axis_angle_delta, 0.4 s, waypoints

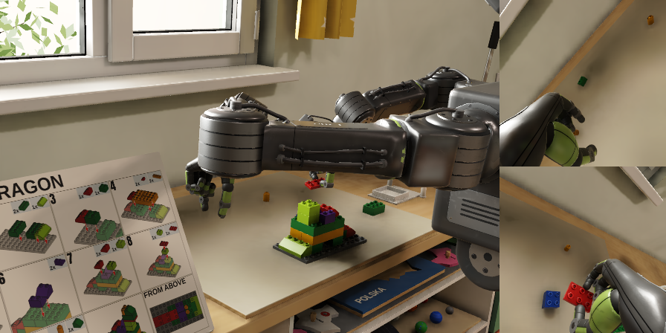R 486 -54 98, 0 -1 -100, 90 -43 0, 16, tips 17 25 107, 17 67 108, 6 45 62, -10 42 56, -22 42 51. L 503 254 106, -8 9 -99, -99 12 9, 26, tips 15 -19 124, 15 -75 125, 6 -44 74, -10 -40 66, -21 -39 60. Base. Camera -398 1085 558, 67 -69 -28, -70 -71 6

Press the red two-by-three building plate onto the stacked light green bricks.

right position: -5.4 8.9 2.8; rotation: 0.02 0.01 1.00 13.7; gripper: 0.1; thumb: 0.0 0.6 -0.3; index: 0.1 -0.8 -0.3; middle: 0.0 -0.1 0.1; ring: 0.0 0.1 0.0; little: 0.1 0.0 0.0
left position: 4.0 4.8 -2.7; rotation: -0.06 -0.14 0.99 32.3; gripper: 2.6; thumb: 0.0 0.0 0.0; index: 0.1 0.0 0.0; middle: 0.0 0.0 0.0; ring: 0.0 0.1 0.0; little: 0.0 0.0 0.0
base: 0.0 0.0 0.0
